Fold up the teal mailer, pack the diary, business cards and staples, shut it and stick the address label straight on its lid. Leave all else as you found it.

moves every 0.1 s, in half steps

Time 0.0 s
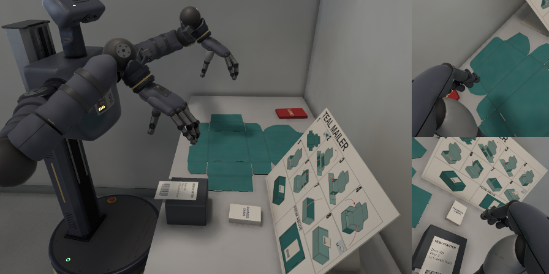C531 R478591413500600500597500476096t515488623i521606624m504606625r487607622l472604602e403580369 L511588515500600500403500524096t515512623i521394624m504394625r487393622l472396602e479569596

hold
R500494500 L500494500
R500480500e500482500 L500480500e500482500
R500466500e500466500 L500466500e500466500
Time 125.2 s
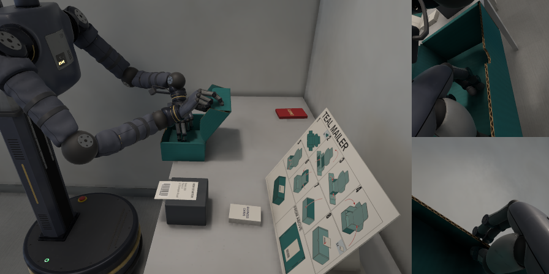C531 R512606488597523494523403498000t515541623i524553624m506553625r490543556l478542551e412609427 L472651514500600500477500597068t515495625i524412625m506413625r491459564l479461558e412615591

hold
hold
R504504500500500500500
hold
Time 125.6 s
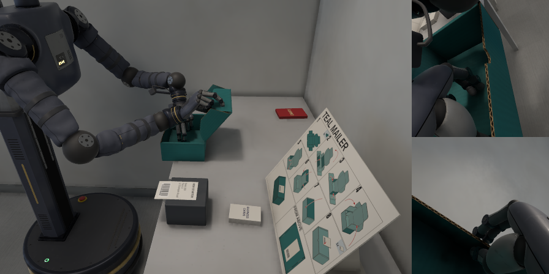C531 R512606488597522494522402499000t515541623i524553624m506553625r490543556l478542551e412609427 L472651514500600500477500597068t515495625i524412625m506413625r491459564l479461558e412615591

hold
hold
R504504500500500500500
hold
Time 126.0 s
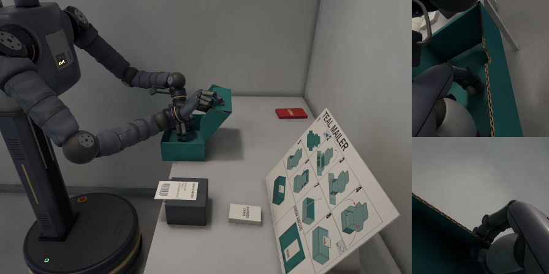C531 R512605488598520495520402499000t515540623i524552624m506552624r490543556l478542551e412608426 L472651514500600500477500597068t515495625i524412625m506413625r491459564l479461558e412615591

hold
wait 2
Rt502518492i497492497m499489494
Rt500502500i500499500m500499500
Rt500499500i500501500m501501500
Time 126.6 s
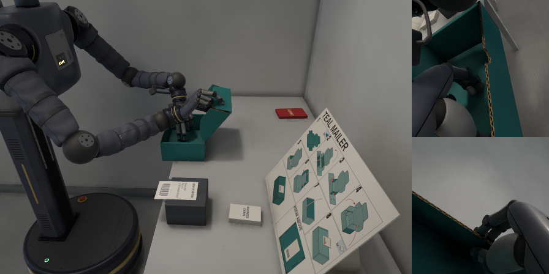C531 R512605488598520495520402499000t514540623i524553624m504553625r490543556l478542551e412608426 L472651514500600500477500597068t515495625i524412625m506413625r491459564l479461558e412615591

Rt500498500i501502500m501502500
Rt500497499i500503499m500503499
Rt500493500i500507500m500507499r500499502l500499501
Rt500484501i501516500m500517499r500498503l500499503
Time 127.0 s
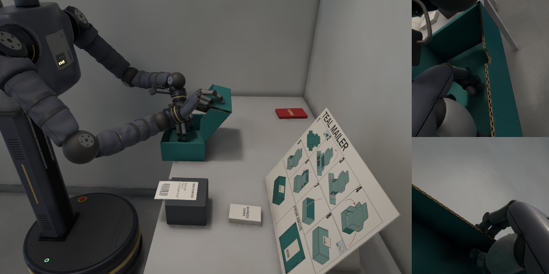C531 R512605488598520495520402499008t514536623i525559624m506559625r490543556l478541551e412608426 L472651514500600500477500597068t515495625i524412625m506413625r491459564l479461558e412615591

Rt501479501i499526500m500525499r500498507l501498506
Ri499520500m500518500
Rt500490500i499511500m500508500r500500505l501500502
Rt500493501i499503501m501500501l500500502
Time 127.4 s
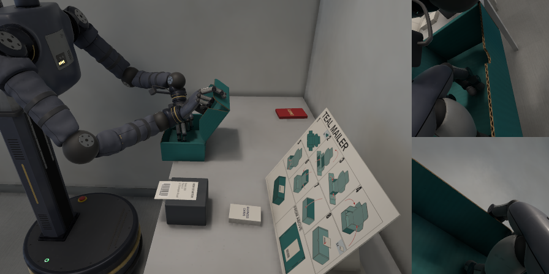C531 R512605488598520495520402499048t515519624i524583625m506581624r490541563l479539556e412608427 L472651514500600500477500597068t515495625i524412625m506413625r491459564l479461558e412615591

Rt500493501m501498501r500500502
Rt500493501i499499501
Rt500493500i499498500m500499500r500499501l500500502
R501502497500502509500i499497500r500499501
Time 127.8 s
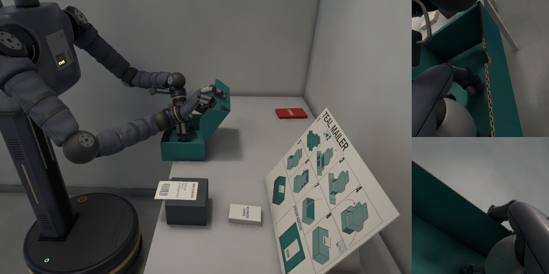C531 R511605488598521495521402499052t515515624i523584626m507579625r490541565l478539559e412608427 L472651514500600500477500597068t515495625i524412625m506413625r491459564l479461558e412615591

R488494499502502521500t500497500i500501500
R478484500502502528500t500506500i500499500m500497500l501500500
R474474502502500528500t501515499i500496500m500494499r500500497l501500498
R472466502502500526500t501521497i500491500m499491498
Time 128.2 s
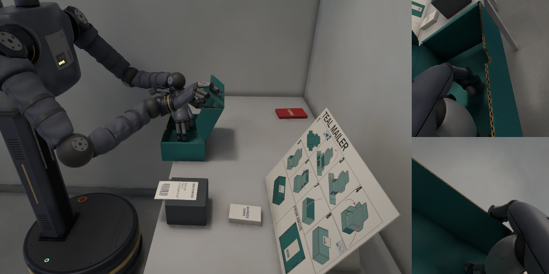C531 R506601488592540494540408497041t516522624i523582626m507575625r490540564l479539558e409609423 L472651514500600500477500597068t515495625i524412625m506413625r491459564l479461558e412615591

R468456502501500524500t500495500i501496500m500503500r500500501l500500501
R463450502502500523500e508484485
R457446503502500523500e515482490
R455444504501500524500e519482498 L499514507
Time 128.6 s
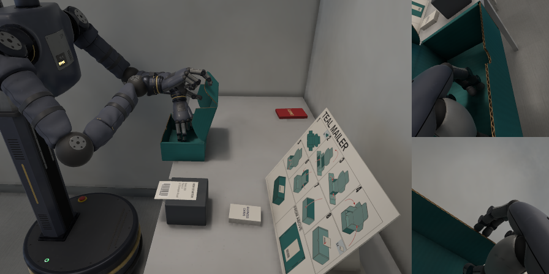C531 R496590488583555495555417496049t515515624i524579626m506579625r490540566l479539560e411606420 L472651514500600500477500597068t515495625i524412625m506413625r491459564l479461558e412615591

R453444505501500524500e522482505 L499488507
R462454505501500520500 L498472505r499500501
R479476503 L500474500t500501500i500499500m500499500r499500502l500500501
hold
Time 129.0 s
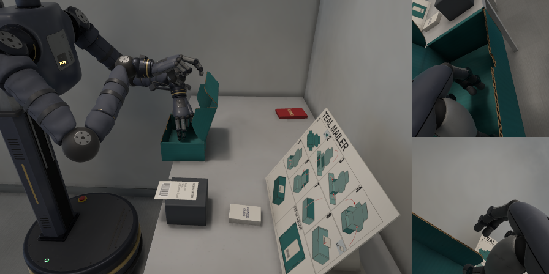C531 R489582489576564495564423496050t515514624i524579626m507579625r490540566l479539560e415603421 L472647515499600500477500597069t515495625i524411625m506411626r490459566l479461559e413614592

Ll500500501
R502502499
hold
L498500501
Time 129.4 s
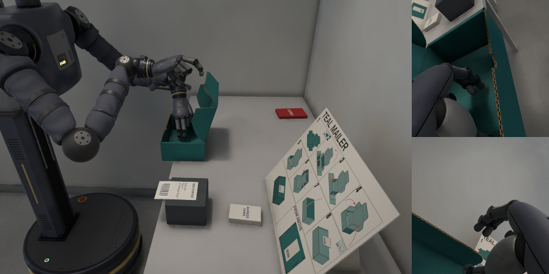C531 R489583489576564495564423496050t515514624i524579626m507579625r490540566l479539560e415603421 L472647515499600500477500597070t515495625i524411625m506410625r490459566l479461559e413614592

R496502500
R496502500 L498500501
hold
hold
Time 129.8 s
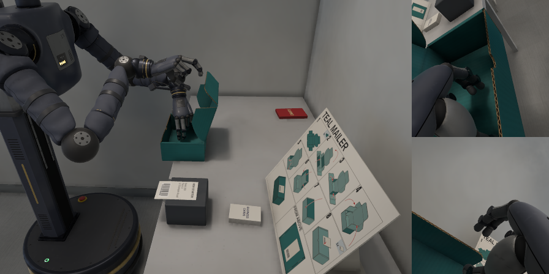C531 R489583489576564495564423496050t515514624i524579626m507579625r490540566l479539560e414603421 L472647515499600500477500597070t515495625i524411625m506410625r490459566l479461559e413614592

R461522479494480521500t500505500i500495500m500495500 L496460502t500497500i500505500m500505500
R424546457490460543500e447464390 L492420502t500490500i500512500m500512500
R407552445489452550500t500505500i500494500m500495500e432440369 L490402503500502496500i500512500m500512500
R407554447489450550500t500501500i500499500m500499500e424426377 L488410512502506490500t500491500i500512500m500512500
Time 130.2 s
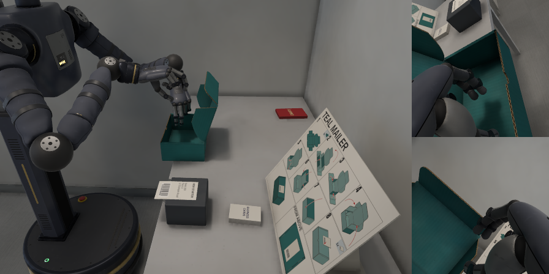C531 R472593481554584508581445522040t515519624i524573626m506574625r490540566l479539560e405596402 L470631516502600500478501598050t515487625i524422626m506422626r490459566l479461559e416611594

R414558455485448547500t500508499i499495499m500496499r500500499l500500499e421416389 L490440547502518472500t500491500i500505500m500505500
R424558463483448542500t500502500i500499500m500498500r499500500l501500500 L491474578502528454500t500501500i500501500m500501500
R451556477478444528500t500506499i500496499m500497499r500500499 L497512580501528453500t501491498i499506499m500506498r500500499l500500499
R481556489473438513500t500498501i500501501m500500501r500500501l500500501 L505534560502522463500t500497500i500502500m500502500r500501500l501500500
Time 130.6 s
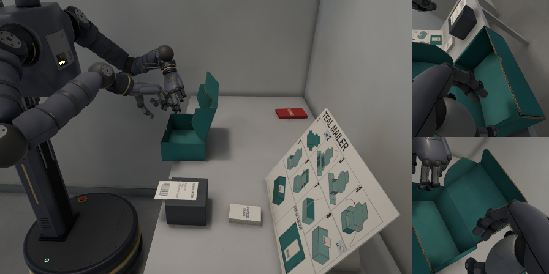C531 R458606474528596510575472561032t515524624i524570625m506571624r490540566l479539559e391580384 L470627530532595498497503600036t515480624i523429625m506428625r490459566l479461559e409608608

R509558496469438500500i500501500 L506530530501512479500t500490498i500504499m500504499r500500499l500500499
R523556502469438491500m500501501 L504512509t501482496i499508498m500508498r500500497l500499498
R529554508469438486500 Lt500501500i500499500m500499500r500500501l500500501
R529556510469440486500r500500499 L500500500r500500501
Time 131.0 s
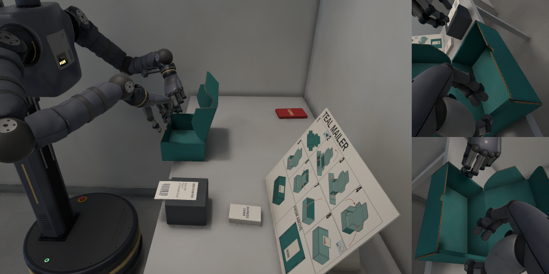C531 R463618475532595501537487592036t515521625i524572625m507572625r490540567l478539560e396577385 L471629532537593497500503600024t516471623i523432624m506431624r490460565l479461559e404608612

R529566508474448488500 Ll500500501
R529572506481460489500
R519550502490478494500
Ll501500500
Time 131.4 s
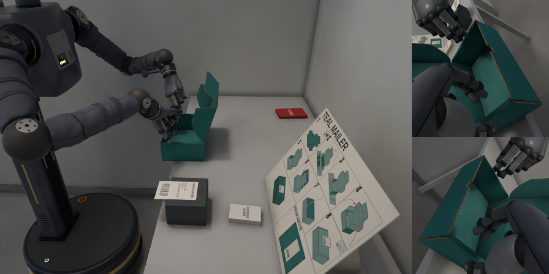C531 R468630476537593498513497599036t515521625i524572625m507572625r490540566l478539560e402580390 L471629532537593497500503600035t515478624i523428625m506428625r490460566l478461559e404608612

hold
hold
hold
hold
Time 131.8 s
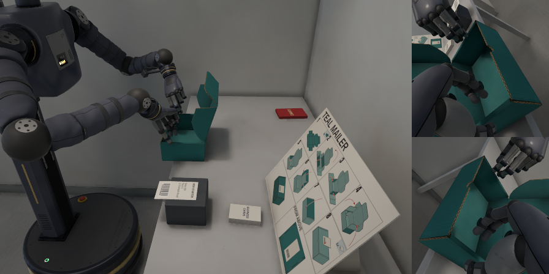C531 R468630476537593498513497599036t515521625i524572625m507572625r490540566l478539560e402580389 L471629533537593497500503600035t515478624i523428625m506428625r490460566l479461559e404608612

R508524498t500510500i500492500m500491500 L508524498t500492500i500507500m500507500
R514546497t500514500i500489500m500488500 L514546497t500488500i500511500m500511500
R517556498i500488500m500488500 L517556498t500489500i500511500m500511500
R517552498t500506498i500498499m500497498l500500499 L515552499t500496499i500502499m500501499
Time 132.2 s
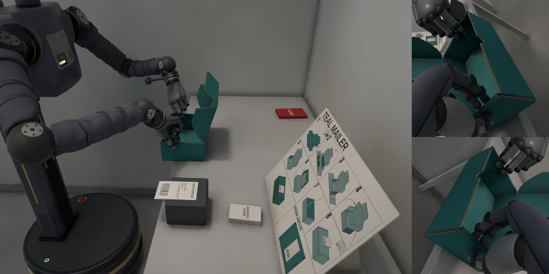C531 R471639475537593498513497599012t515534625i524561625m507560626r490540566l478539560e402583391 L474639532537593497500503600014t515468624i524439625m506439625r490460566l479461559e403610610

R509532500t501517494i499492497m499492496r500500498l501500498 L509532500t501485495i499507498m500507497r500500498l500500498
Rt500504499i500498500m500498500r499500500l501500500 Lt503473488i498512495m500512494r500500497
R500500500t501513496i499493499m500493499r500500499l500500499 Lt504466484i497517494m499517493r500500497l501500497
Rt504526488i498489496m499487494r500500497l500500497 Lm499513494r500500497
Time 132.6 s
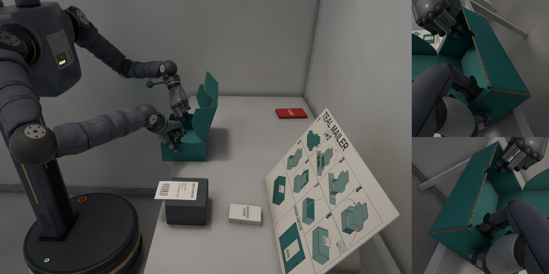C531 R472642475537593498513497599005t515537624i523557624m506558625r490540565l479539559e403585392 L475642532537593498500503600004t515462622i522443623m505442623r490460563l479461557e403610610

Rt504531486i498487495m499486493l501500497 L499500498m499513494r500500497l501499498
Rt503524490i498492497m499489495r500500497 Lt505471485l500500498
R503498505t503518493i499495498m500492496r500500497l501501498 L503498501t504475488i500511496m500511495r500500497l500500498
R521500521t502514495i499497499m499494497l500500498 L523498515t504478490i500510497m500510496l500500498
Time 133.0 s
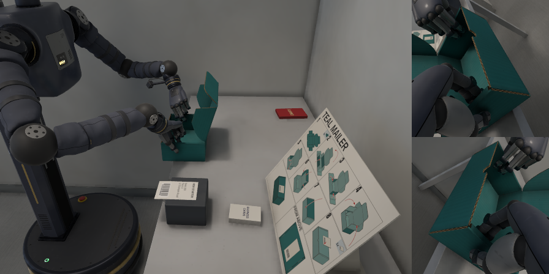C531 R473642476537593498513497599004t515537624i523556624m506557624r490540561l479540555e403585393 L476642533537593497500503600004t515462623i523443624m505442623r490460560l479460554e403610610

R545500538t502510496i500498499m500496498r500500497l500500498 L543498534t503480491i500508497m500509496r500499497l500499498
R557500548498498501500t502508498i500499500m500497499r500501497l500500498 L554500543t502483493i499507497m500508497l500499498
R558500550t502506498i500501500m500497499l500501498 L555500544t502485494i499505497m501506497r500499498
R554498547t501507498i499500500l500501498 L553500545500498500500t502487495i499504498r500499498l500499499
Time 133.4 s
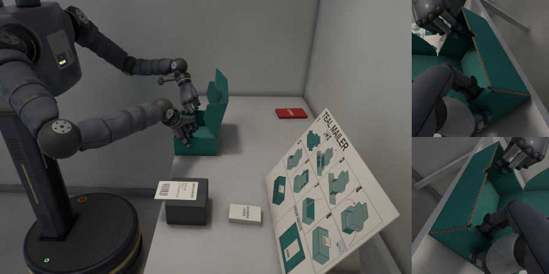C531 R484642485537593497512498599006t515536624i523557624m506558625r490541558l478540553e412587402 L487642542537593497500503600005t515462623i523443624m506442624r490459557l478459552e407607611

R554500547r500501499 L552500543t501488496i499504499m500505498l500499499
R557500548i500499500l500501499 L554500543t501486495i499506499m499506498r500499499
R552500543t501509497r500501499l500501499 L551500542t502483494i499507498m499507497r500498499
R532500529r499501499 L530500525
